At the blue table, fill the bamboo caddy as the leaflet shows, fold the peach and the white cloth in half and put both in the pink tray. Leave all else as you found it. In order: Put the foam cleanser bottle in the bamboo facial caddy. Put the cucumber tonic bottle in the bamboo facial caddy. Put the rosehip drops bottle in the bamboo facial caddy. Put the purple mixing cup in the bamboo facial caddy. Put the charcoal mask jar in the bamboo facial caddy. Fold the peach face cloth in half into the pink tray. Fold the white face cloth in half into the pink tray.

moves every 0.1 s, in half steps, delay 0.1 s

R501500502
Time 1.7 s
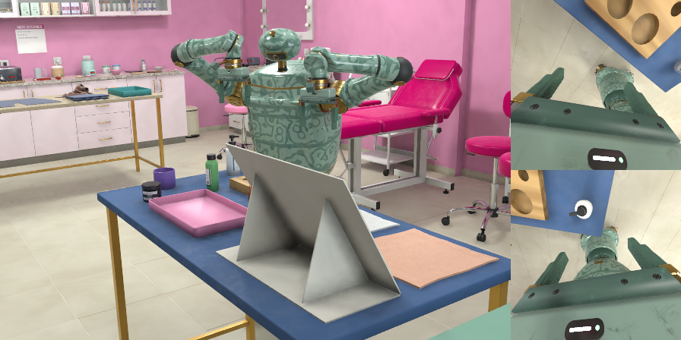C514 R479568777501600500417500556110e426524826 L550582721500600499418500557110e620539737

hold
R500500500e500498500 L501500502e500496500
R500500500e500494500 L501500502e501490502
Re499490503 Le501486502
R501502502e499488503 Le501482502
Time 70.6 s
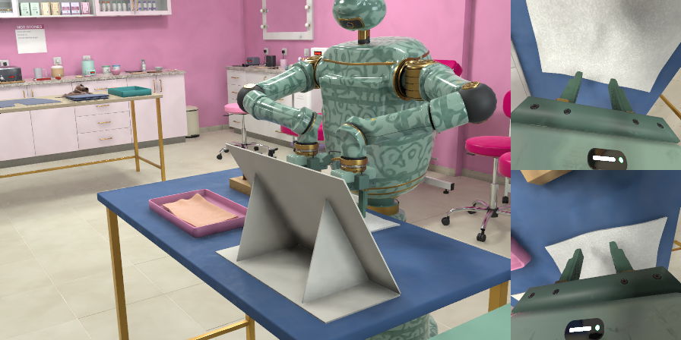C514 R537621646502600496588500547049e496556707 L561621601499600499588502547049e628545579

hold
R500498500
L500500500
hold
R501510502 L499510503
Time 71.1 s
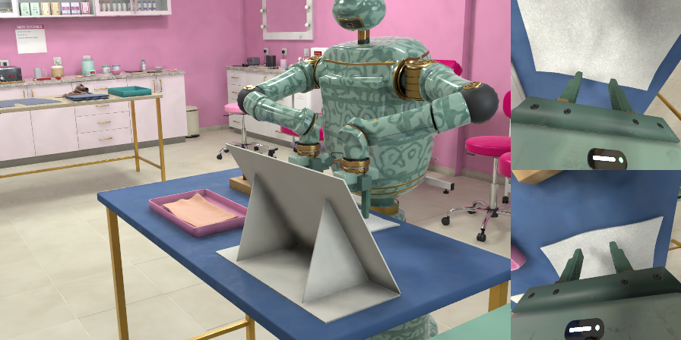C514 R538622646502600496588500547049e496556708 L562622601500600500588500547049e628545579

R503530507500504500500 L495530504498504501500
R504542509 L495542504498506501500
R502542505500502500500 L498540501
R501530502 L500528500
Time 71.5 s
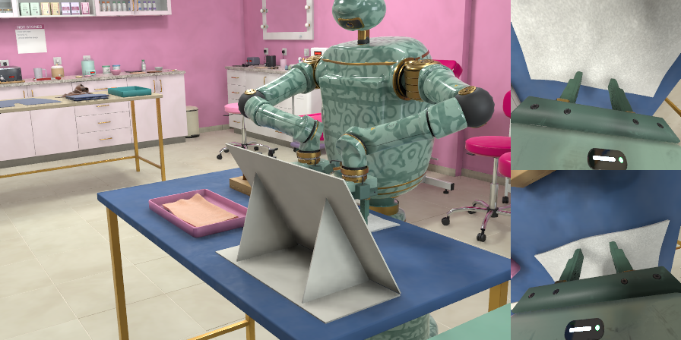C514 R539628647502600496589500546049e496560708 L561628601500600500589500545049e626548579

R502516499 L501516502
R502508499
L503508501
R502506499 L503506501
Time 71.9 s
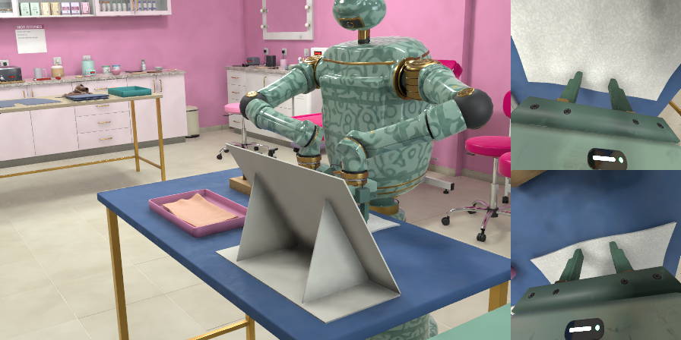C514 R539631647502600496589500545049e497562708 L561630601500600499589501545049e625549579

R502504499 L501504502
R500504500500500500494 L501504502502500499494
hold
R500502500500500500494 L502502499500500500494
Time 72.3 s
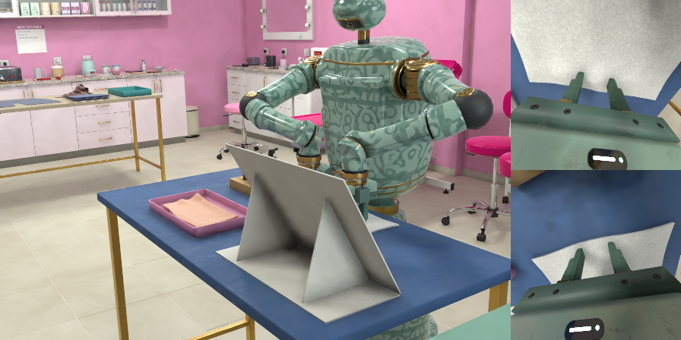C514 R539630647502600496589500545044e497561708 L561630602500600499589500545044e625549579

hold
R500504500500500500494 L502504499500500500494
hold
R500504500500500500494 L503502501499500498494
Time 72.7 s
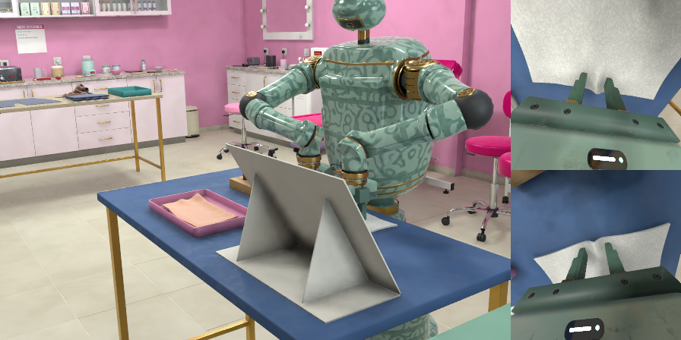C514 R539630647502600496589500545033e497561708 L561630602499600499589501545033e626549579

hold
R500504500500500500494 L500504500502500499494
hold
R500504500500500500494 L502504499500500500494
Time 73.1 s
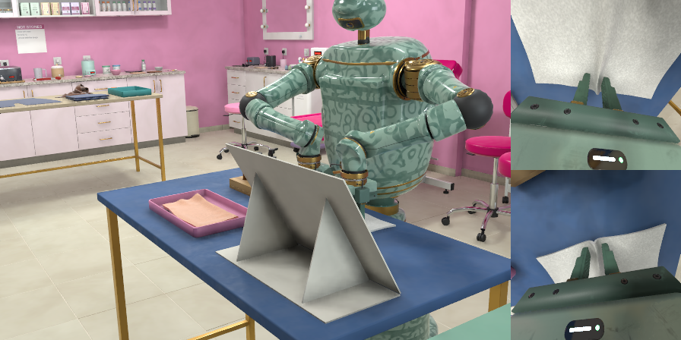C514 R539630647502600496589500545023e497561708 L561630602500600500590500545022e625549579

hold
R500504500500500500494 L502502499500498500494
hold
R501504502500500500496 L502504499500500500496
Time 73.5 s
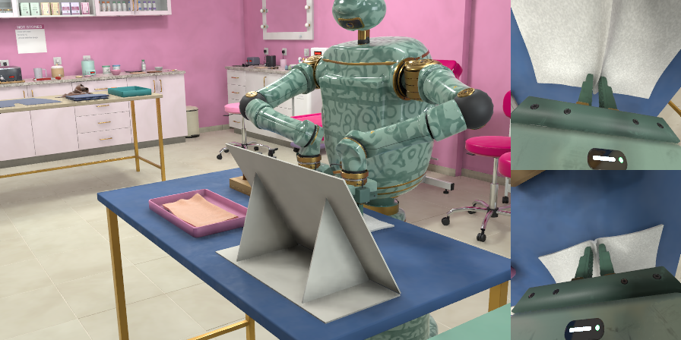C514 R539630647502600496589500545013e497561708 L561630602500600500589501545012e625549579

hold
R500504500500500500497 L502504499499500498497
hold
hold
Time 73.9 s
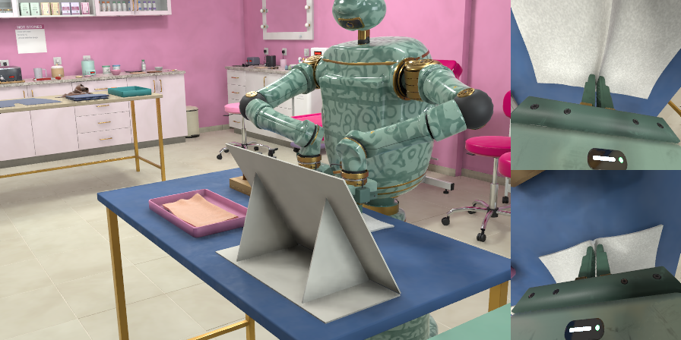C514 R539630647502600496589500545005e497562708 L561630602500600499589500545005e625549579

hold
R500506500500500500497
hold
hold
R500490500501502502500 L500492500502502499490
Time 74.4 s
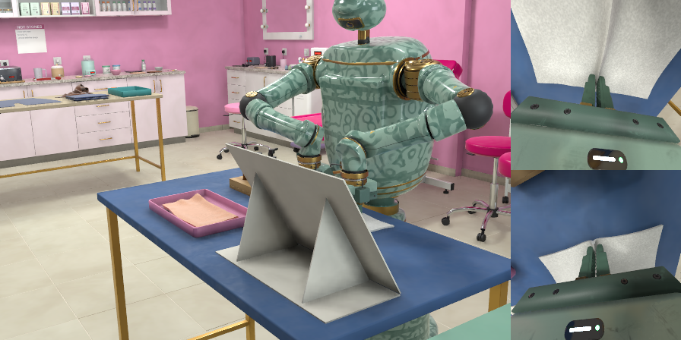C514 R539630647502600496589500545004e497562708 L561630602500600499589500545005e625549579

R500474500501504502500 L500478500503502501500
R500448500 L500452500
R503424501 L501426502
R500410500 L501410502
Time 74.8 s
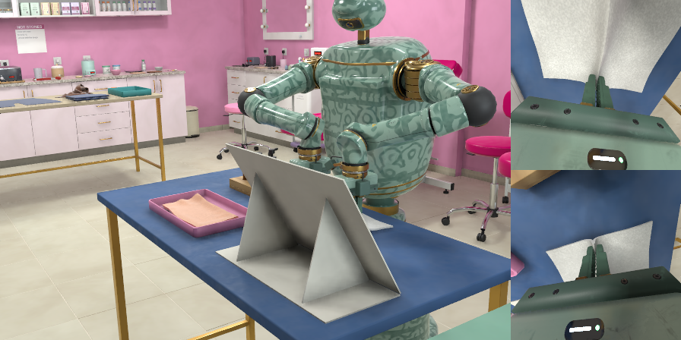C514 R539623647501600496590501544004e496558708 L561623601499600500590501544004e627547579

R500406500 L498406501
R492408501500500500500 L492408501
R482414504 L479414503500500500500
R457430506498500505500 L457430506497500503500
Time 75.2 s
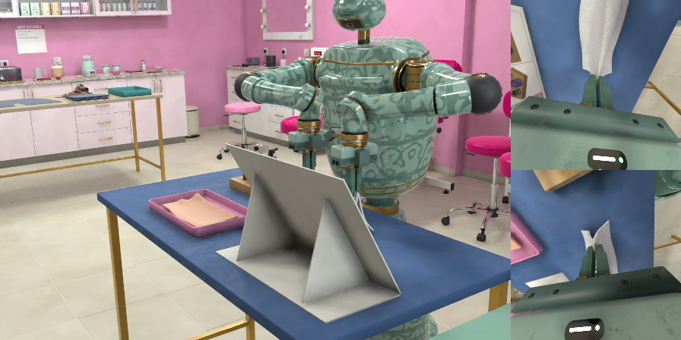C514 R538603647501600496590501544004e494545707 L560603602499600500590501544004e630540579

R433446508497498508500e474462531 L436446509496498506500
R413458510495498509500e469470542 L415458511495496509500e428474499
R402466511496498511500e469472549 L405466514494496511500
R398470512494496511500 L403470513494496511500
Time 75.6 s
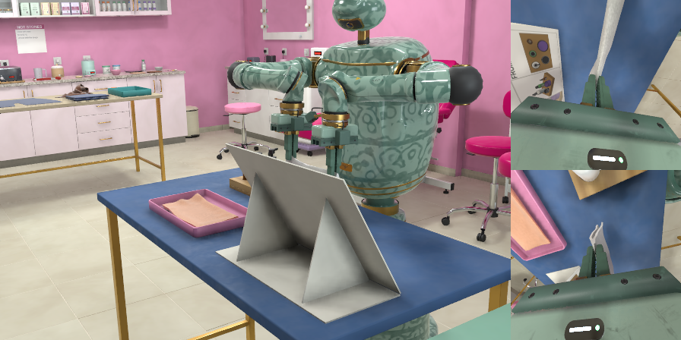C514 R522592649496600493589507545004e488536714 L545592604494600497589506546004e618535578

R396476513494496511500 L401476513495496513500
R394484512495498513500 L399486514493496514500
R394492512495498513500 L398492512491496515500
R394496512492496512500 L396496513491496515500
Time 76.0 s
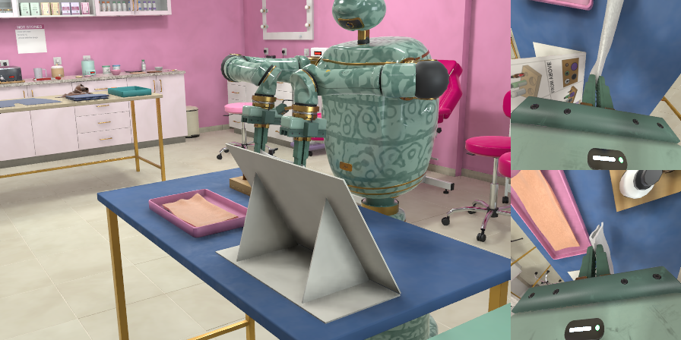C514 R500588651488599489587516547004e483531725 L524588607487599493587515548004e600532581

R394498512492496512500 L396498513493496514500
R394500512493498514500 L396500513493496514500
R394500512493498514500 L398502512490496513500
R394502512492496512500 L398504512490496513500
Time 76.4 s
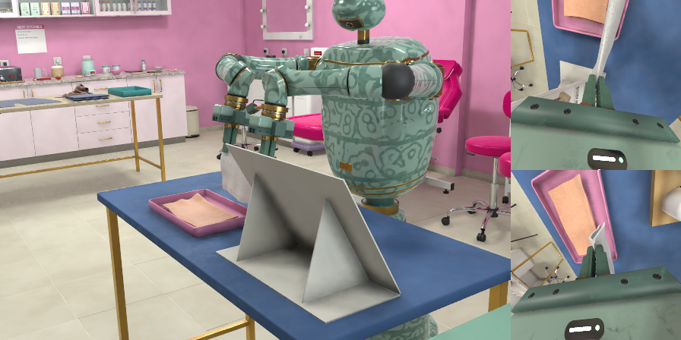C514 R476587653480597483584526548004e479531734 L502587610479597488584524549004e583533587

R392506513494496511500 L396508513491498515500
R394510512492496512500 L396512513491498515500
R396512511492496512500 L398514512491496515500
R400514512492498512500 L405514512493496514500
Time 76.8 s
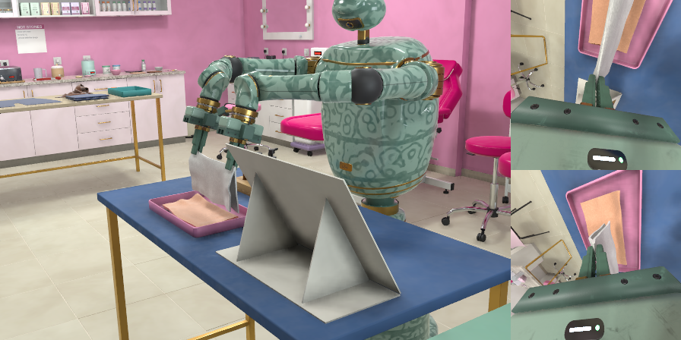C514 R453589656473594478580535549004e477533740 L479589613471594482580534550004e566536599

R412512509494498511500 L417512511492496512500
R435510507495498509500 L437510506493498510500
R460506505496500506500 L461506502494498507500
R483500501 L482502499
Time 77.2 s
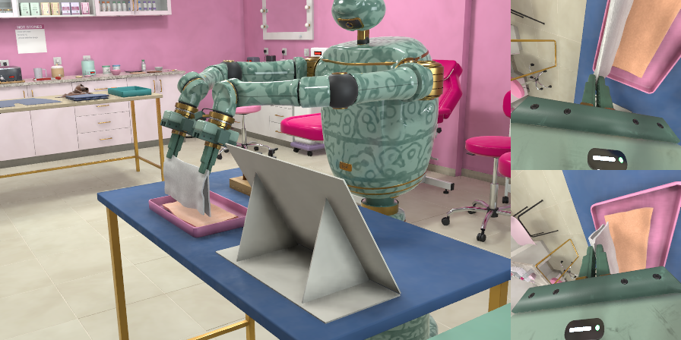C514 R436592658468591474577541548004e477537741 L463592616466592478577540550004e554540612

R496498500499500503500
L501500497499500503500
hold
hold
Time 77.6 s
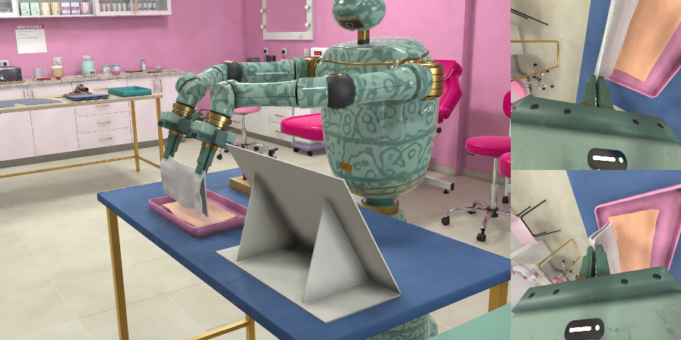C514 R434592658467591474577542548004e477538741 L462592616465591477576542550004e553540615

hold
hold
hold
hold
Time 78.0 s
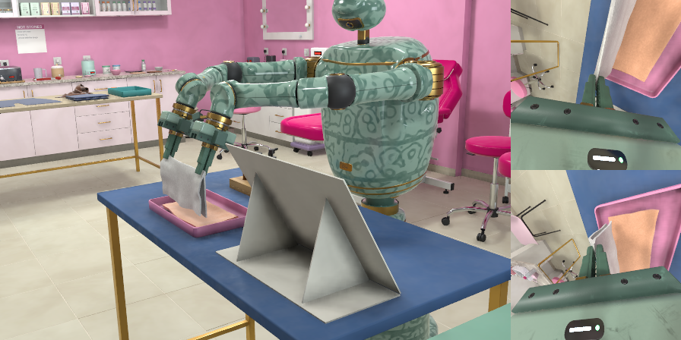C514 R434592658467591474577542548004e477538741 L462592616465591477576542550004e553541614

hold
hold
hold
hold
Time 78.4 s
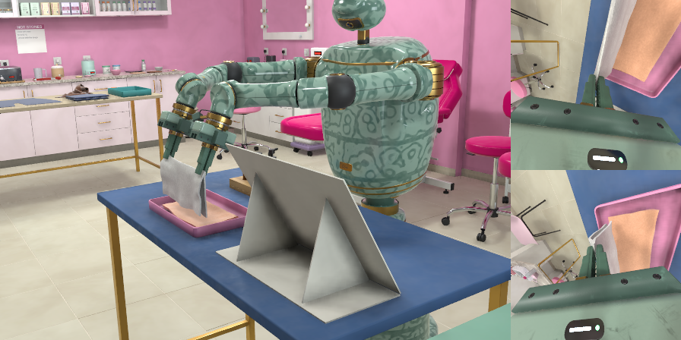C514 R434592658467591474577542548004e477538741 L462592616465591477576542550004e553541614

R503500501 L503500501
R503510501500498500500 L501510502
R503524503 L501522502
R507542506 L507540506498500501500
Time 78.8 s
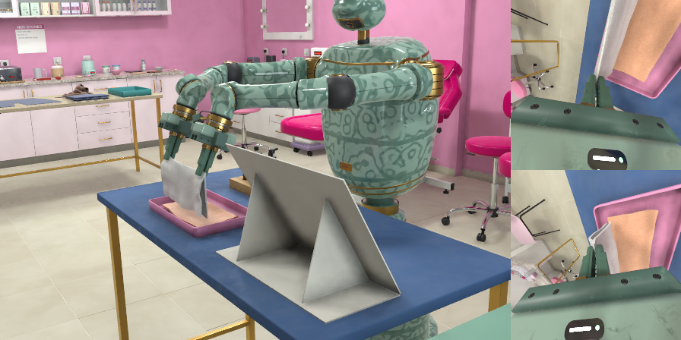C514 R435594658467591474577542549004e477538741 L462594616465591478576542550004e553541614

R514554511 L515554509e507520490
R528556518 L528556518e512518482
R540550526 L538552527
R544548531 L546548530
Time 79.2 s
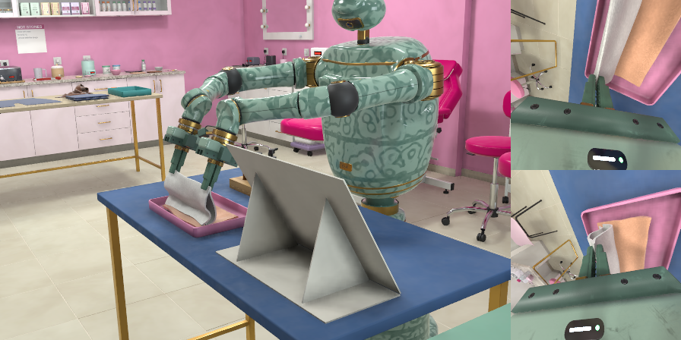C514 R439605661467591474577542549004e476544744 L466605619464590477576543550004e555545612

R547546532 L546546530
R547546532 L547546532
R547546532 L549546531
R544544531 L546544530
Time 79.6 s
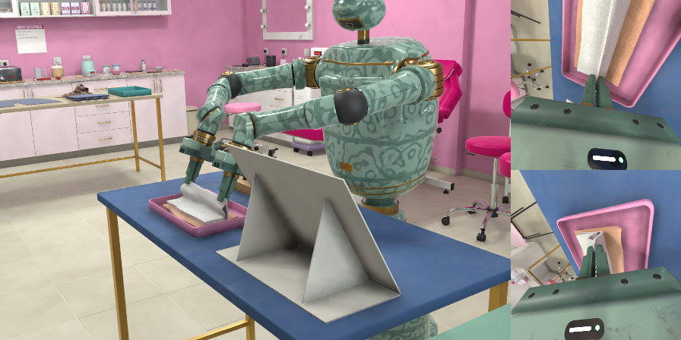C514 R449616667467591473577542548004e476548752 L476615625464590477576543549004e559549607

R543542527 L543542527
R534532522 L533532520
R522520514500500500516 L522520514499500498516
R506506504 L509508505
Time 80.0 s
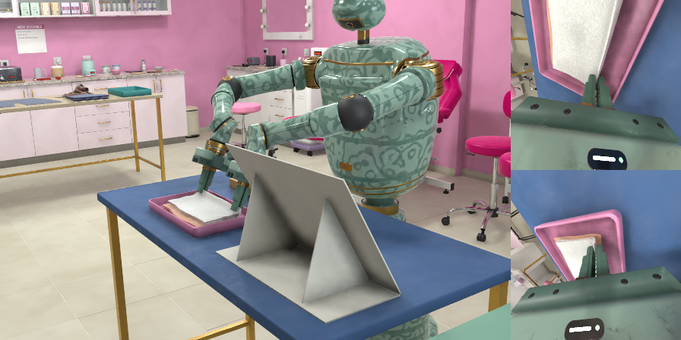C514 R457623673467591473577542548006e476552757 L484623630464590477576543550004e562553605

R497500497 L497498497500500500500
R496496495 L494496496
hold
hold
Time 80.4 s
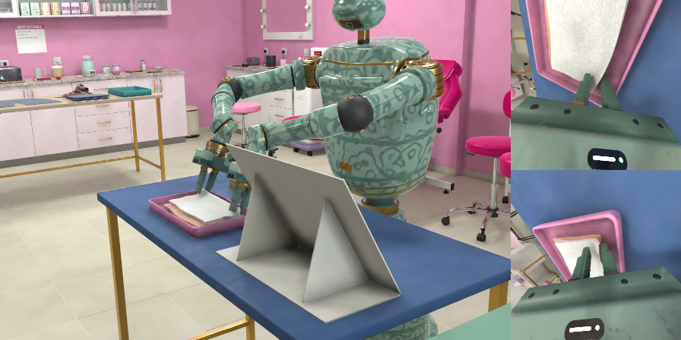C514 R456624672467591473577542548020e476553757 L484624630465591476576543550020e562554605

hold
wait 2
R504488505 L506488504
R510474509501502502504 L513472510502500499504
R522450514500502500500 L524450515e506460484
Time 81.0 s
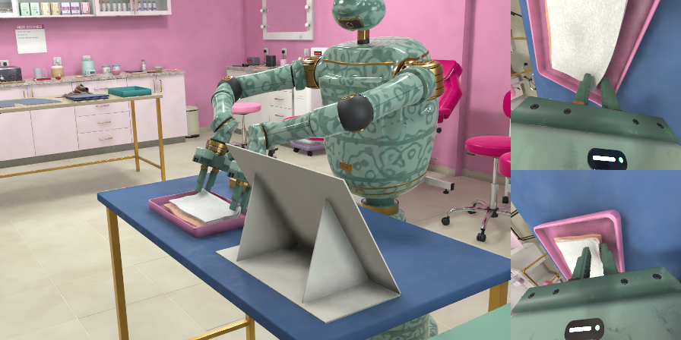C514 R457622673467591474577542548021e476552757 L484622631465591477576542550020e562553605

R534428522501500497514 L537430519503500497514
R545410537505500491500 L553410525505500491500
R554400548510500487516 L564398531508500488516
R559400553511500484500 L570400530511500484500
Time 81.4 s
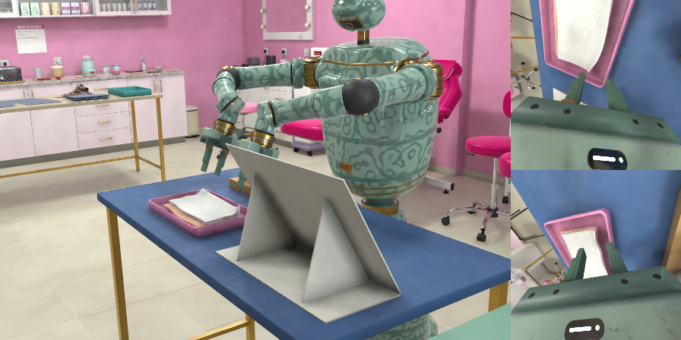C514 R465606679470592476578538549052e475544763 L493606635468592480577538550052e565543600

R556410552511498484506 L569408526510500483506
R542432540510498487500 L553430520507500486500
R527456527507500490500 L534454513505500491500
R514478511 L516478506504498494500
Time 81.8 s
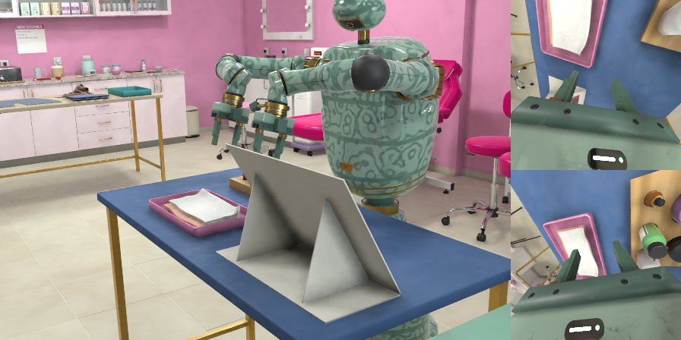C514 R475589689479596481581528552060e476533771 L506589640476596485581528552061e569528597

L505494502
hold
R501500502
hold
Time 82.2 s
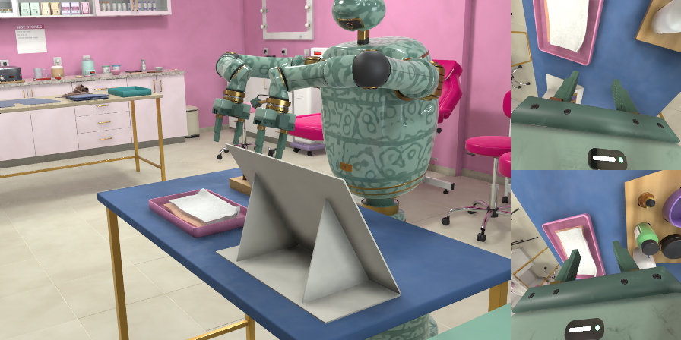C514 R475588689480596482581526552060e477531771 L507587641478597486581526553061e570526597

hold
hold
hold
hold
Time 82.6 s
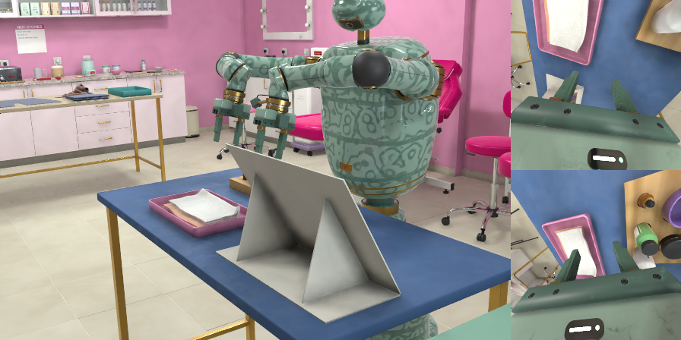C514 R475588690480596482581526552060e477531772 L507587641478597486581526553061e570526597

hold
hold
hold
hold
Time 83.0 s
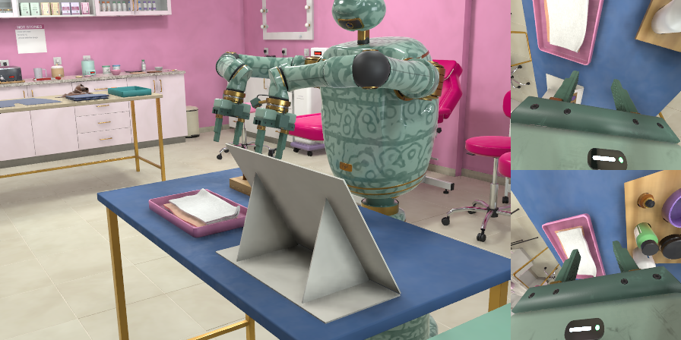C514 R475588690480596482581526552060e477532772 L507587641478597486581526553061e570526597

done
